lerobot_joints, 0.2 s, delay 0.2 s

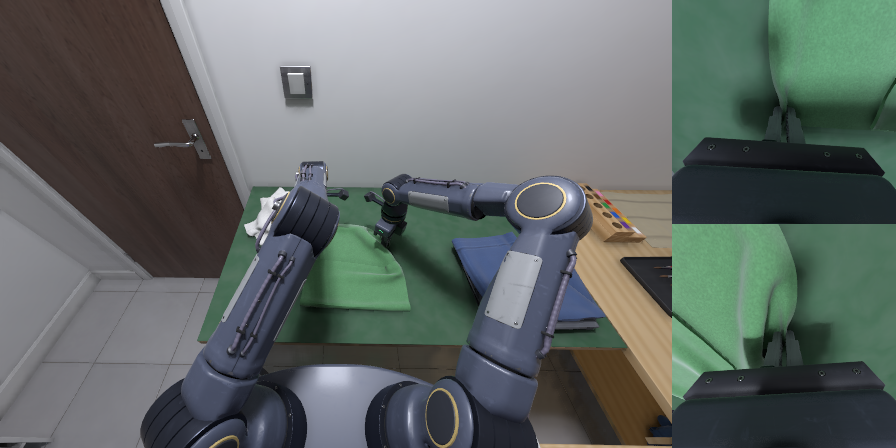R joints 13 50 29 85 -49 62 -15, 540 -164 815, 1 0 -100, 78 -62 0, 6. L joints -38 73 -53 61 34 67 -97, 606 61 816, 0 0 -100, -100 7 0, 7. Torso joints 451. Base. Head 0 49. Camera 52 -1 1462, 66 0 -75, 0 -100 0
{"right_j1.pos": 12.7, "right_j2.pos": 50.4, "right_j3.pos": 29.2, "right_j4.pos": 85.2, "right_j5.pos": -49.4, "right_j6.pos": 62.0, "right_j7.pos": -14.6, "right_grip.pos": 5, "left_j1.pos": -37.6, "left_j2.pos": 73.0, "left_j3.pos": -53.2, "left_j4.pos": 60.5, "left_j5.pos": 33.8, "left_j6.pos": 66.7, "left_j7.pos": -96.6, "left_grip.pos": 6, "t1.pos": 451.0, "forward.pos": 0.0, "left.pos": 0.0, "turn_left.pos": 0.0, "pan.pos": 0.0, "tilt.pos": 48.8}

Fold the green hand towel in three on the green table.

{"right_j1.pos": 13.1, "right_j2.pos": 50.3, "right_j3.pos": 30.0, "right_j4.pos": 83.1, "right_j5.pos": -48.7, "right_j6.pos": 64.0, "right_j7.pos": -18.4, "right_grip.pos": 6, "left_j1.pos": -37.6, "left_j2.pos": 73.1, "left_j3.pos": -53.1, "left_j4.pos": 60.8, "left_j5.pos": 33.7, "left_j6.pos": 66.8, "left_j7.pos": -96.7, "left_grip.pos": 7, "t1.pos": 450.7, "forward.pos": -0.2, "left.pos": 0.1, "turn_left.pos": 0.0, "pan.pos": 0.0, "tilt.pos": 48.8}
